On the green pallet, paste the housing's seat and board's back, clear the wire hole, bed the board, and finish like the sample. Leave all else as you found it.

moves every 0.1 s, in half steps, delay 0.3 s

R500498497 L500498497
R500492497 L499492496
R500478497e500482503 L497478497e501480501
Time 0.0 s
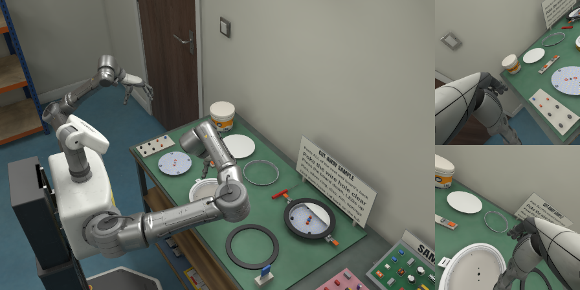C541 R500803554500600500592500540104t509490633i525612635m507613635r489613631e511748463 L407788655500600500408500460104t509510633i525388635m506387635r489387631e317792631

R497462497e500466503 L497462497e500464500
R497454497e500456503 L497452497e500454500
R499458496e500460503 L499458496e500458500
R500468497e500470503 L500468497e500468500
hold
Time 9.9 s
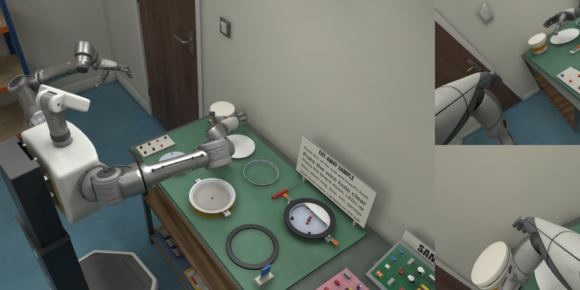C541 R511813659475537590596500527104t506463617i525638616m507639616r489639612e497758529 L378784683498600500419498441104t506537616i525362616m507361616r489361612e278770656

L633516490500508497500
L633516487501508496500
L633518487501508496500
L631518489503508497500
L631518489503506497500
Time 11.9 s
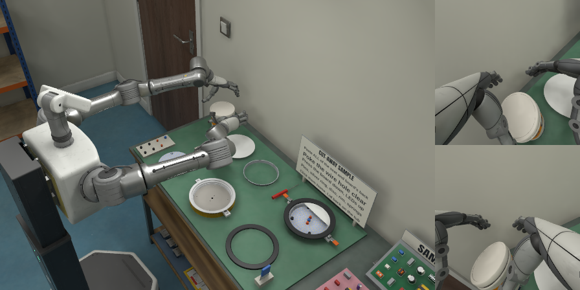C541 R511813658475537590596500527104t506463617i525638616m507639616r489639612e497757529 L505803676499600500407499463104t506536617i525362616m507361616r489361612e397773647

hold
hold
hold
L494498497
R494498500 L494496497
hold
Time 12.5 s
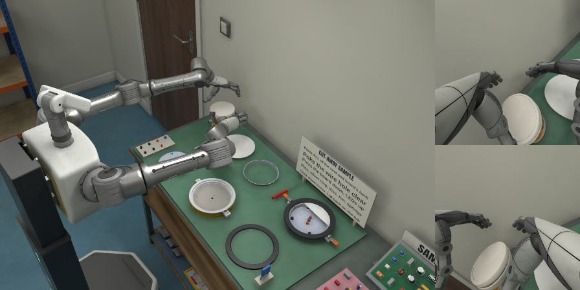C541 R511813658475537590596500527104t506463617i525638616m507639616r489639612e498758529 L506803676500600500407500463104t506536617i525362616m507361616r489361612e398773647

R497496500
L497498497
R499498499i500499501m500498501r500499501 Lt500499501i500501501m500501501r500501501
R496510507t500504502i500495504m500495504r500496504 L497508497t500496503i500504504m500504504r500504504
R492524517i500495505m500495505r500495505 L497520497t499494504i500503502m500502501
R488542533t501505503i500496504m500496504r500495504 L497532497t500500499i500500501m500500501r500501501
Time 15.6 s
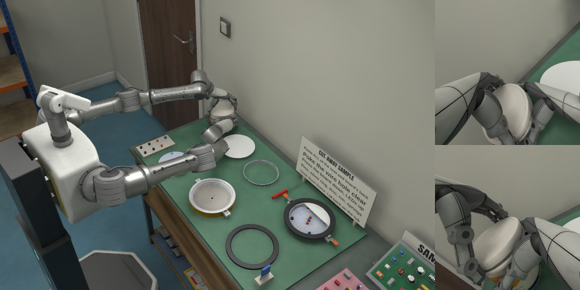C541 R505831678475537590596500527104t509490632i524617627m507616633r489618628e483780547 L506820676500600501407501463104t509513630i525377627m506375627r488376624e396782646

Rt495534502 Lt500454501i498524506r501505502
Rt494535503i501490503r500505499 Lt500454502m500514503
Rt494535502i501491502 Lt500454502i498523506
Rt494535502i501492502m500480501r500498501 L500496497t500454502r501506502
Rt494535502m499479501r500494502 L500492497t500453501
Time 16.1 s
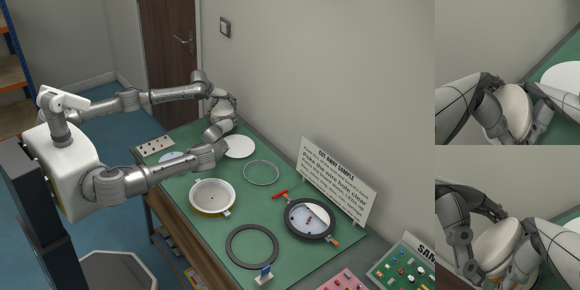C541 R505831678475537590596500527104t509490632i524615628m507613634r489613630e483780548 L505819676501600500407501463104t509513630i525378628m506376628r488377625e396782646

Rt493534502r500495501 L500488497t500453501
Rt493534502m499477501r500503499 L499482496t500454501
Rt492534502r500502499 L499476496t500454501
Rt492534502r500498501 L497472494t500454501r501507502
Rt492533502i500491503r500496501 L496486496t500454501e511484497
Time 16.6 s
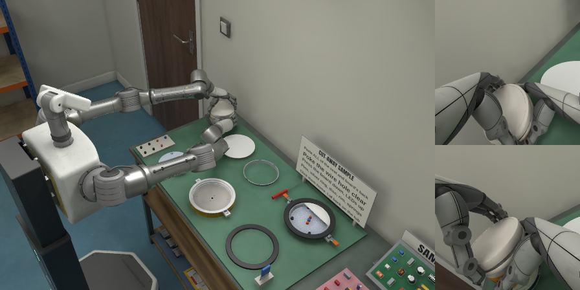C541 R505831679475537590596500527104t509490632i525616628m507614634r489614630e483780548 L506819676500600500407500463104t509512631i525378628m506375628r488376625e396782646

Rt492533502r500497501 L499490499t500454501e510484496
Rt491533502m499476501r500501500 L499492499t500454501
Rt491533501r501500500 Lt500454500m501515502
Rt490533501 Lt500454500r501508503
Rt490532501 Lt500454500
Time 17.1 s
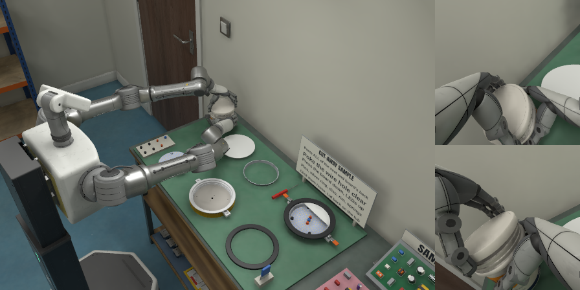C541 R505831678475537590596500527104t509491632i525617628m507615634r489614630e483780547 L506815676500600500407500463104t509512631i526377628m506375628r488376625e396779647

Rt491527501i500492502m499479501r500499500 Lt499456501i497523506m500515503
Rt496511501i500497501m500491501 L497486497t499464502i497519505m500512502r501508503
Rt500499500i500501500m500499500r500501500 L496472496t498470502i497515504m500511502r501507502
Rm500500499 L483462495500496500500t498474503i497513504m500509502
Rt500499500i500500499m500500499r500501499 L465464493500492500500t498476503i497512504
Ri500500499m500501499r500501499 L433474491500484500500t498478503i498511504m501508502r502506502
Rt500500501i500502498m500502499r500503498 L408488485497476500500t498479503r502505502
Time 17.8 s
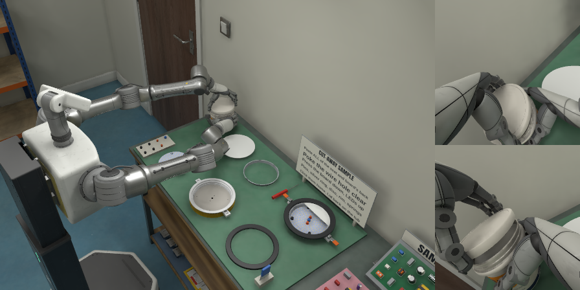C541 R505831678475537590596500527104t509490632i525619627m507616634r489616629e483780547 L506812676500600500407500463104t509512631i525377628m507374627r488376625e396778647

Rt500497499i500509494m500506496r500506496 L394496483497472500500t498479503i498509503m501506501
Rt499490495i500519488m500508495r500510494 L391498483499472501500t498479503i498508503
Rt498486492i500522484m499510493r500511493 L397506483500474503500t498479503e427530529
Rt498482489i500513491m499510492r500510493 L405518483499476504500t498479504
R501492484t499485487i500504498m499509493r500509493 L433544488497482503500t498480504i498508503
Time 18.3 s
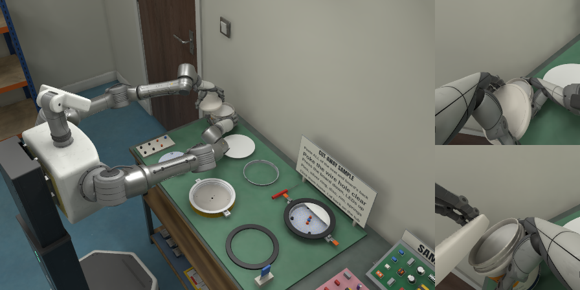C541 R505831678475537590596500527104t508483631i525623623m507620631r489619627e483780547 L488807673501600500415501448104t508514630i525377628m507375628r489377625e380784657

R507486470t499491492i500499502m500505496 L465570493t498480504
R512478456t499490493r500502498 L489588494t498480503i498507502m500505501r501505502
R512476445t499494494 L499590496500500503500t498480503
R514470440t500502499 L500588497t498480503
R514464443 L499584496t498480504
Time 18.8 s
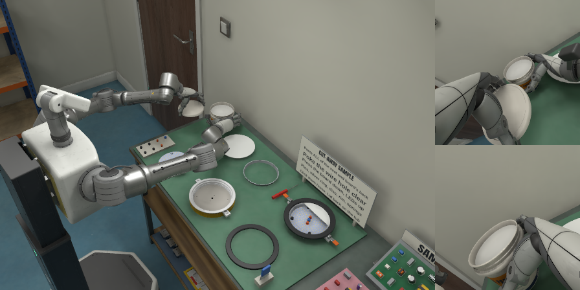C541 R506830676475537590596499527104t507475626i525643611m506634621r489635616e485778545 L468816670501600500425501434104t508514630i525377628m507375627r489377625e364795661

R511446452 L497570497t498480504e491530486
R508424463 L499550499t499480504
R505402474 L497530500t499480504
R503390483 L499520499t499483503i498506502m500505501r501505502
R500406492i500499501 L499510499t499493502i499503501m500502501r500502501
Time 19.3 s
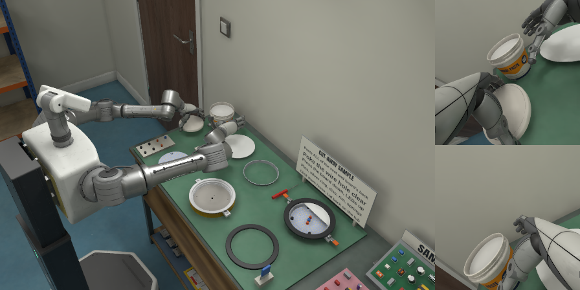C541 R510821662476537590596500526104t506468619i525642612m506634621r489635616e495766534 L468839670500600500425500434104t509513630i525377627m507374627r489376625e361806657

R499438493i500498502 Lt500501500i500499500m500499500r500500499
R499468496i500498503 Lr500499499
R500488497i500497503 Li500499499m500499499
Ri500497503 Lt500500499r500499499
R499496499i500497502 Lt500502499i500498497m500498497r501497498
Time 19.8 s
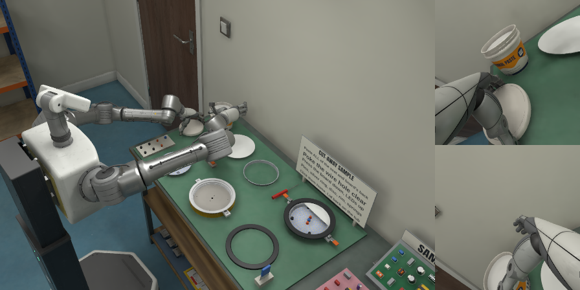C541 R511799658475537590596500527104t506468619i525641613m507634621r489635616e497746528 L467844670500600500425500434104t508515630i525376627m507374627r488376625e360808656

Ri500497502 Lt499510497i500493494m500494495r501493494
Ri500497502 Lt498514494i500491494m500493495r500493494
Ri500498503 Li499494497m500496498
Ri500498502 Li499499500m499500500
Lt499507496m500501500
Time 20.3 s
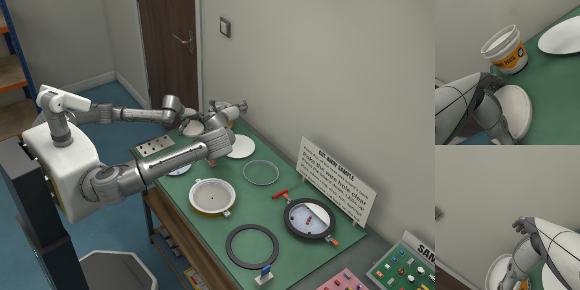C541 R511797658475537589596500527104t506468619i525637617m507634621r489635616e497744528 L468844670500600500425500434104t508519628i525372623m507370624r489371622e360808656

Lm500501500
hold
hold
hold
hold
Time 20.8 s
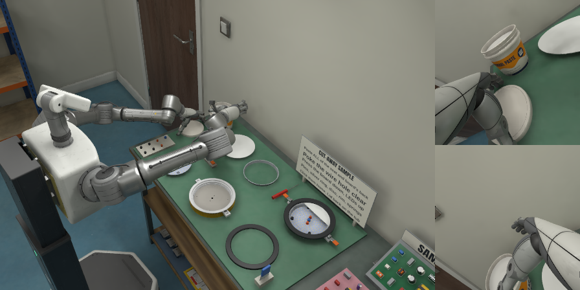C541 R511797658475537589596500527104t506468619i525634620m507634621r489635616e497744528 L468844670500600500425500434104t506531623i525367621m506367621r489367617e360808656

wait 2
L499488499
L499472499
L499444499
L499420499
L497404497
L494398494e516450518
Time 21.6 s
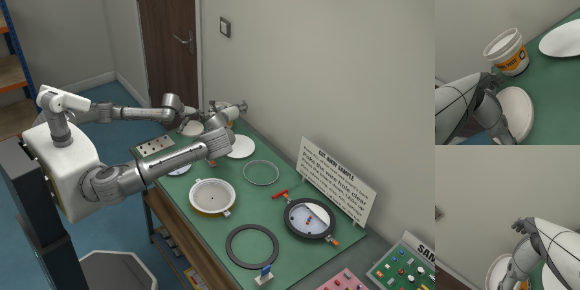C541 R511797658475537589596500527104t506468619i525634620m507634621r489635616e497744528 L467840670500600500425500433104t506531622i525367621m506367621r489367617e360807656

L490392490e514446520
L483386486e512442520
L477390483500500500500
L476398482
L480424486
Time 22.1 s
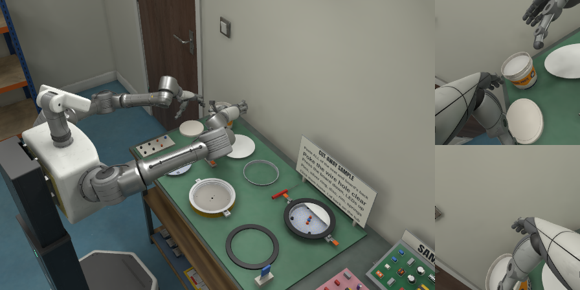C541 R511797658475537589596500527104t506468619i525634620m507634621r489635616e497744528 L466814669500600500425500433104t506531622i525367621m506367621r489367617e363796661

L487448490
L493474496
L497490497
hold
hold
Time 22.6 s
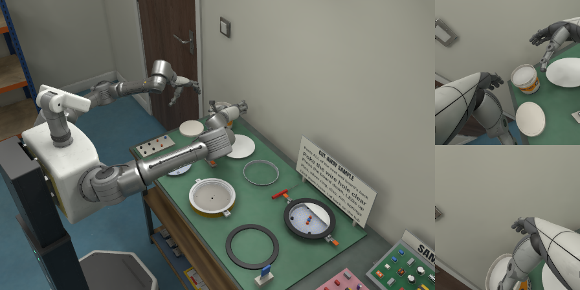C541 R511797658475537589596500527104t506468619i525634620m507634621r489635616e497744528 L461794666501600500425501433104t506531622i525367621m506367621r489367617e364785664

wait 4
L500498497
hold
hold
L499498499
B497501502
B486503510
B471506521
B460508530
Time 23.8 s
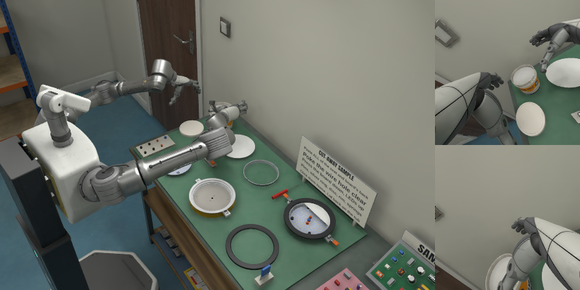C541 R511797658475537589596500527104t506468619i525634620m507634621r489635616e497744528 L462794666500600500425500433104t506531622i525367621m506367621r489367617e364784664

B457509532
B464507526
R507506501499500501500 B479504515
R514510503
hold
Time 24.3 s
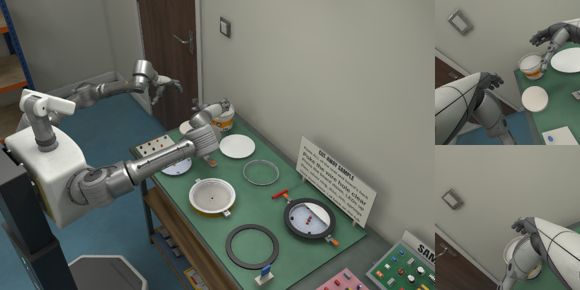C541 R485796662468537587594499535104t506468619i525634620m507634621r489635616e483744531 L436793666500600500431500428104t506531622i525367621m506367621r489367617e339784657

hold
hold
hold
hold
hold
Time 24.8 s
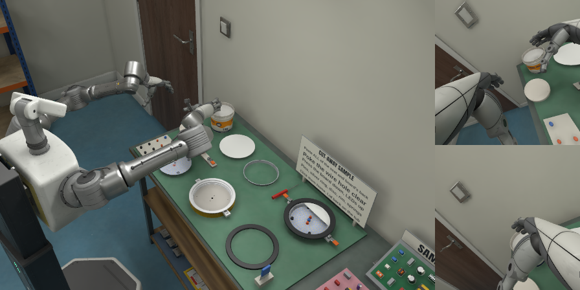C541 R479799664466537586593501537104t506468619i525634620m507634621r489635616e478745532 L430795666500600500433499426104t506531622i525367621m506367621r489367617e332784654

hold
hold
hold
hold
Lt500498502i500503504m500501502r500503502
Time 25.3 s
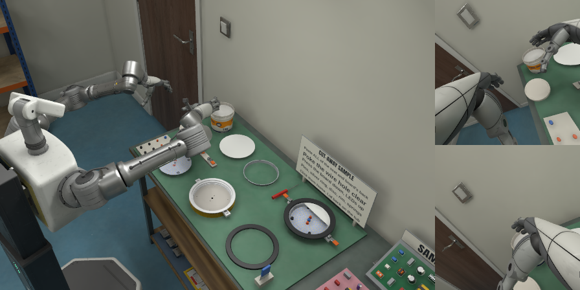C541 R478798663466537586593500537104t506468619i525634620m507634621r489635616e478744532 L428794666500600500433500426104t506531622i525367621m506367621r489367617e332784654

Lt501491506i501510509m500506506r499525507
Lt502485509i501515511m500513510r499571494
Lt502483508i501517509m500517511r500579465
Lm500514508r501553449
Lt501494502r502518464
